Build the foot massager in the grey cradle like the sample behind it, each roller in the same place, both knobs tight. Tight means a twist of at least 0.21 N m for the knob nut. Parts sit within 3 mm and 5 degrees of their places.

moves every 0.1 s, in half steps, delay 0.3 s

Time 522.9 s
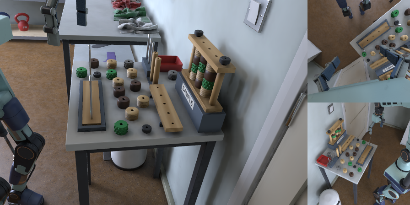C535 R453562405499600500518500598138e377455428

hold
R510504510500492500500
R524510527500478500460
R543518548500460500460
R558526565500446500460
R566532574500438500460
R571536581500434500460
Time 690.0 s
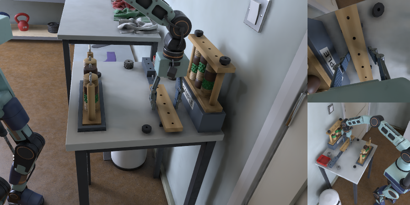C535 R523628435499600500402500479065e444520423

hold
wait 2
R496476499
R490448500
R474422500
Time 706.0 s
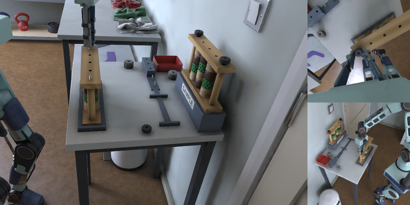C535 R453587460499600500492500400030e396462421

hold
hold
hold
hold
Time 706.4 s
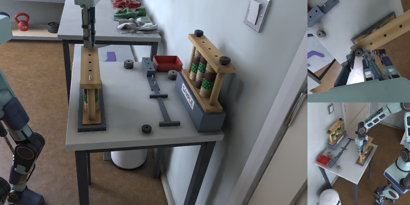C535 R453587460499600500492500400030e397463421

hold
R500500500500548500504
R500500500500598500500
R500500500500618500500
R500500500500620500500
R500500500500620500500
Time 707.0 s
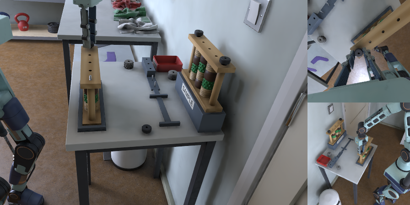C535 R453587460499600500468500405031e397462422

R500500500499618502500
R500500500499618502500
R500500500499618502500
R500500500499620502500
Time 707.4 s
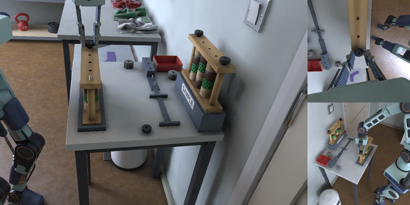C535 R453587460499600501406500466031e394460429

R500500500499620502500
R500500500499618502500
R500500500499620502500
R500500500500618500500
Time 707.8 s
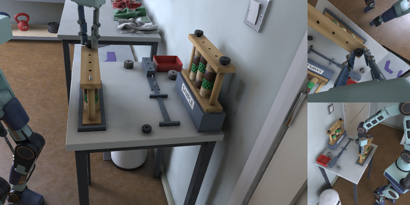C535 R453587460500600500415499552031e393459434

R500500500500618500500
R500500500500618500500
R500500500500620500500
R500500500500620500500
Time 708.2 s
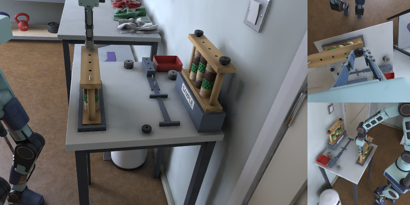C535 R453587460499600500487500599031e392459438

R500500500500620500500
R500500500500618500500
R500500500500618500500
R500500500500620500500
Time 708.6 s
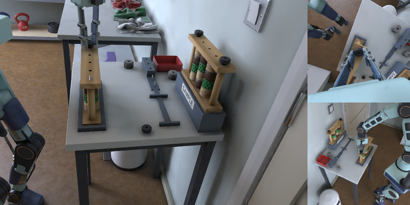C535 R453588460499600500570501571031e391459441

R500500500500618500500
R500500500500620500500
R500500500500622500500
R500500500499618502500
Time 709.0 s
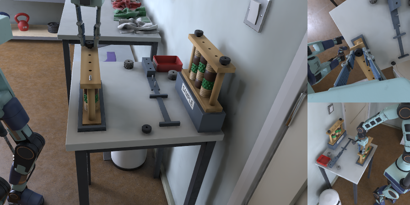C535 R453588460500600500600501491031e390458445

R500500500500610503500
R500500500500570500500
hold
R500500500502504501500
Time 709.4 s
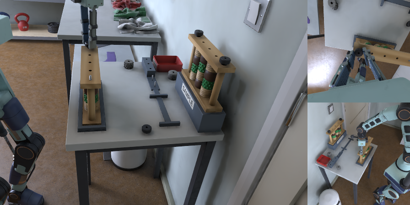C535 R453588460499600500556500417031e389459448

hold
R500500500500500500500
hold
hold
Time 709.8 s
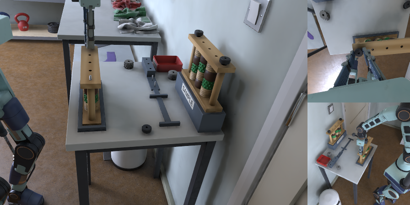C535 R453588460499600500536501407031e389459449

R500500500500500500510
R500500500500500500508
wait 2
R500500500500492500500
R500500500500454500500
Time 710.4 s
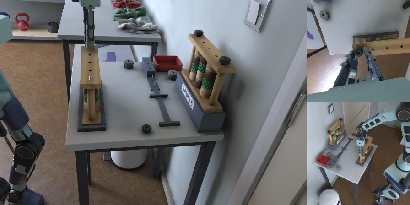C535 R453588460499600500536500407035e389459449

R500500500500410500500
R500500500500390500500
R500500500501388498500
R500500500501388498500
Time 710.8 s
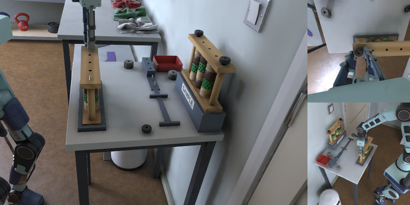C535 R453588460499600500549500413039e389459449

R500500500500386500500
R500500500500388500500
R500500500500388500500
R500500500500388500500
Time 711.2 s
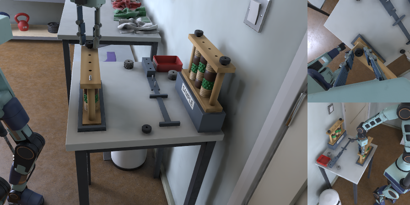C535 R453588460500600500598500478039e390458446

R500500500500386500500
R500500500500386500500
R500500500500386500500
R500500500500388500500
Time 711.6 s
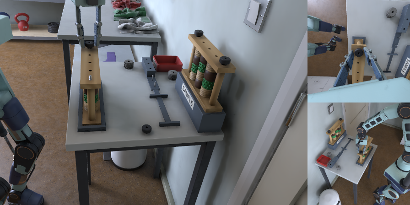C535 R453588460499600500581501559039e390459443

R500500500500388500500
R500500500500388500500e506502477
R500500500500386500500
R500500500502386501500
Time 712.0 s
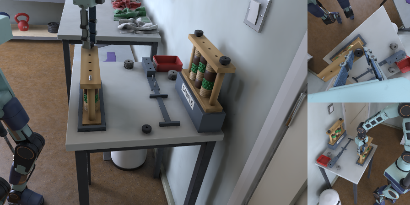C535 R453588460500600500509500600039e391459440

R500502500502386501500
R500502500500388500500
R500500500500388500500
R498500499500390500500
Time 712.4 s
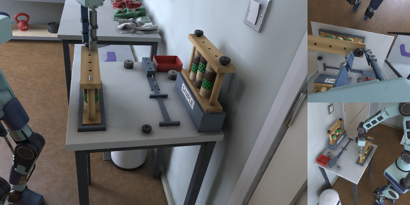C535 R453588461499600500431499573039e392459435

R500500500501388498500
R500500500501388498500
R500500500500386500500
R500500500500386500500
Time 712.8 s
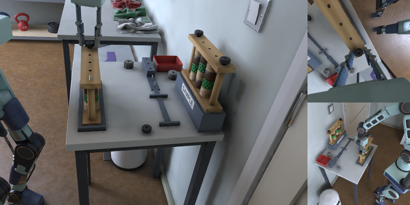C535 R453588460499600500400499497039e394460431

R500500500500386500500
R498500499500390500500
R500500500500394500500
R500502500500434500500
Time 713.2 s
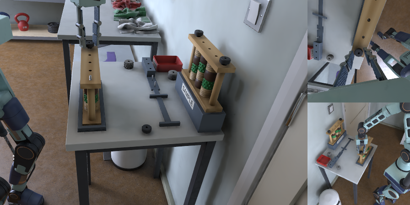C535 R453588461499600500437500422039e395461426

R500500500500478500500
hold
hold
R500500500500502500485
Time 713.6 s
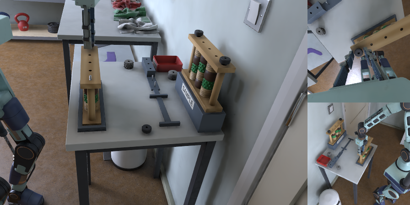C535 R453588460499600500501500400039e397463420

hold
hold
hold
R500500500500508500500
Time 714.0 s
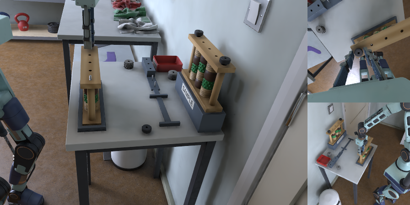C535 R453588460499600500503500400036e397463420

R500500500500548500500
R500500500500594500500
R500500500500616500500
R500502500500616500500
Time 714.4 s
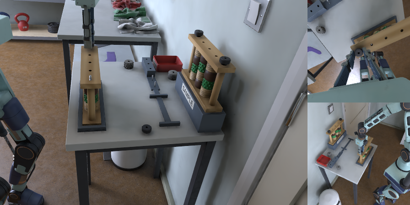C535 R453588460499600500500500400031e397463421

R500500500500618500500
R501500498500620500500
R500500500500620500500
R500500500500618500500
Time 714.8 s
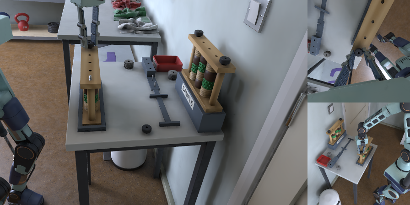C535 R453588461499600500430500428031e395461427

R500500500500618500500
R498500499499618502500
R498500499499618502500
R498500499500618500500
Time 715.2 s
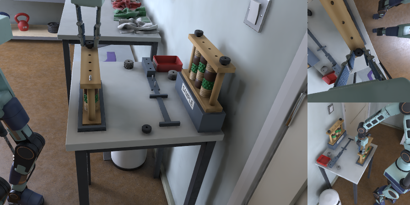C535 R453588461499600500401499510031e393460432

R498500499500618500500
R500502500499618502500
R500502500500620503500
R499500502502620501500
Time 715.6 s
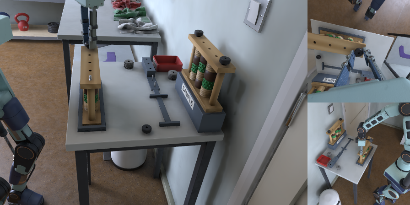C535 R453588460500600500445500584031e392459437

R499500502500620500500
R499500502500620500500
R499502502500620500500
R499502502500618500500
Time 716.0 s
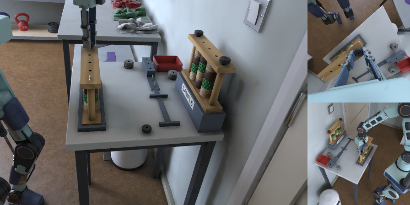C535 R453588460499600500531500595031e391459440

R499502502500618500500
R500502503500620500500
R500502503499618502500
R500502503502620501500
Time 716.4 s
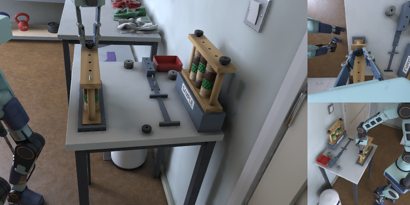C535 R453588460500600500593500536031e390459444

R500502503502618501500
R502502501502612501500
R502502501499584502500
R502502501500556500500
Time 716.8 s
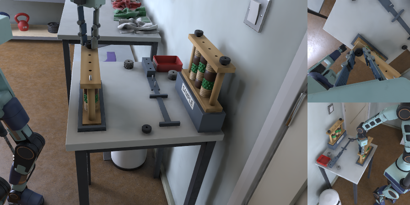C535 R453588460500600500586500450031e389459447

R502502501500540500500
R502502501500536500500e499502517
R502502501500536500500e493506543
R502502501500536500500e488510565
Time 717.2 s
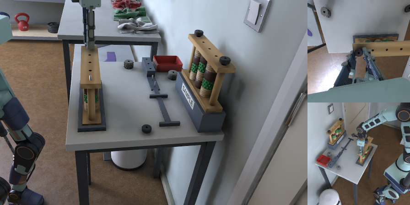C535 R453588460499600500539500408031e389459450

R500504500500540500500e486518584
R500504500500546500500e485530601
R500504500499552502500e483548620
R500504500499552502500e486568632
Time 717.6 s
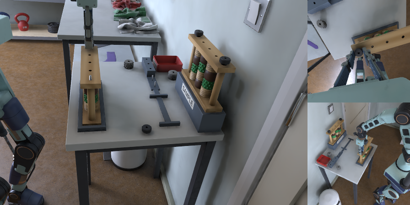C535 R453588460499600500512500401031e387460458

R502502501497548500500e487582634
R502502501497528500500e492560589
hold
R500502500498502499500
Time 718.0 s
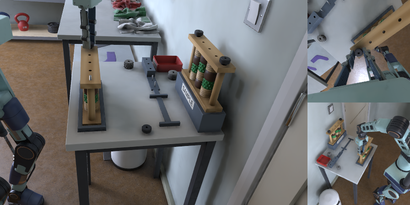C535 R453588460499600501475501403031e384469481

hold
hold
R503502500499500502510
R503502500499500502508
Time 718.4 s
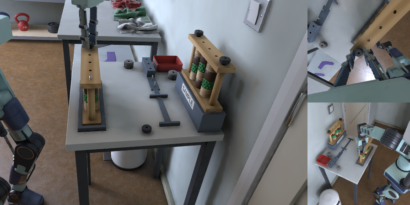C535 R453588460500600501463500407031e383476492

hold
hold
R498500499500488500500e499502504
R498500499500444500500e498498499
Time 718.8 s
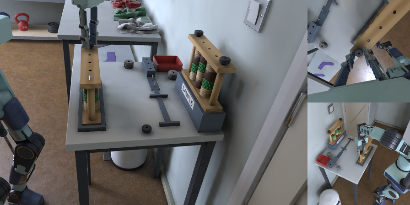C535 R453588460499600500462500407038e383476492

R500500500500402500500
R500500500501384498500
R498500499501382498500
R498500499500380500500
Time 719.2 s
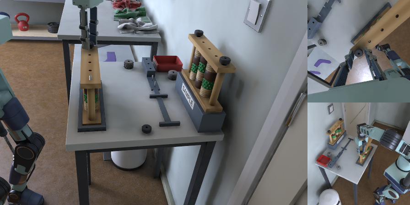C535 R453588460499600500479500402039e383477492

R500498500500382500500
R502498501500380500500
R500500500501382498500
R500500500501382498500
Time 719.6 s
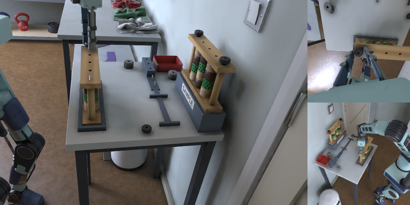C535 R453588460499600500562500421039e384469481

R500500500500382500500
R500498500500380500500
R500500500500380500500
R500500500500382500500
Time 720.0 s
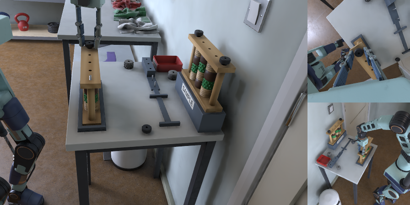C535 R453588460499600500599501488039e385463469

R500500500500384500500e505494475
R500500500501380498500
R500500500503380500500
R500498500500382500500
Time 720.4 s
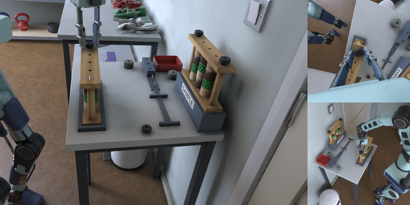C535 R453588460499600500563501577039e387461461

R500500500500382500500
R499500502500382500500
R500500500500380500500e503498487
R500500500500382500500
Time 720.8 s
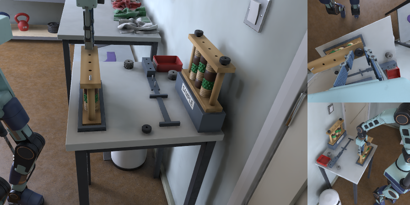C535 R453588460499600500479500598039e388460456

R500500500500382500500
R501500498501382498500
R500500500501380498500
R499500502500380500500
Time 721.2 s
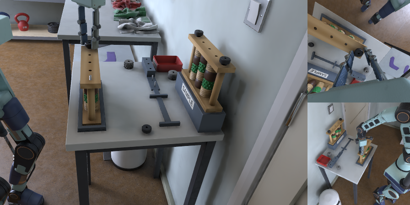C535 R453588461499600500411499545039e389459452

R500500500500380500500
R501500498500382500500
R500500500501382498500e500498490
R500500500501382498500
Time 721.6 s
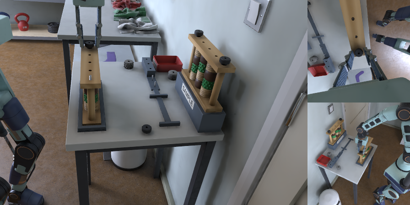C535 R453588461499600500409499459039e390459448

R500500500500394500500
R500500500500436500500
R500500500500478500500
hold
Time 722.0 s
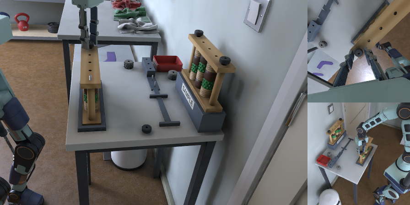C535 R453588461499600500475500403039e390459445

hold
R500500500500500500485
hold
hold
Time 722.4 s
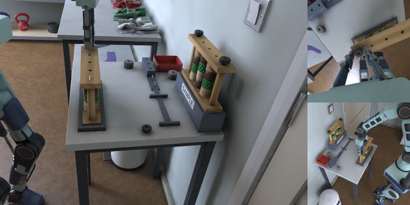C535 R453588460499600500504500400039e391459444

hold
R500500500500512500500
R500500500500556500500
R500500500500598500500
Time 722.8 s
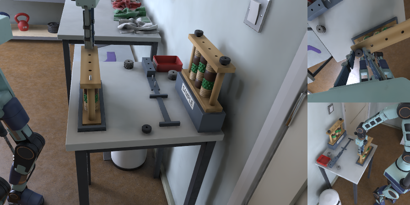C535 R453588460499600500504500400031e391459444

R500500500500616500500
R500500500500620500500
R500500500500618500500e495500522
R500500500500618500500
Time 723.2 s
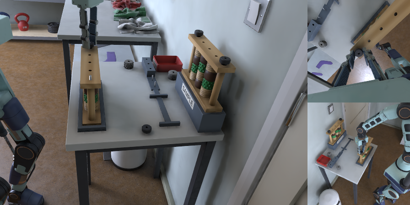C535 R453588460499600500456500410031e390459445

R500500500500618500500
R500500500500618500500
R502500501502616501500
R502500501502620501500
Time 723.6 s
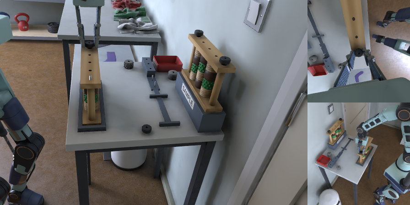C535 R453588460500600500405500467031e389459449

R500500500499620502500
R500500500499620502500e495504525
R500502500502620501500
R500502500502618501500
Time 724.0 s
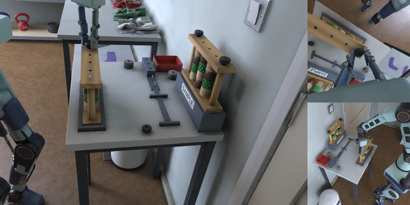C535 R453588460500600500421500562031e388459452

R500502500502618501500
R502500501500618500500e495506529
R502502501500616500500
R500502500500620500500
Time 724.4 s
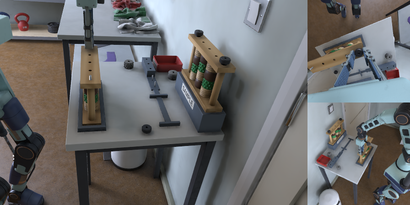C535 R453588460499600500499500600031e388460456

R501502498500618500500
R501502498500618500500e494512536
R500502500499616502500
R500502500499620502500
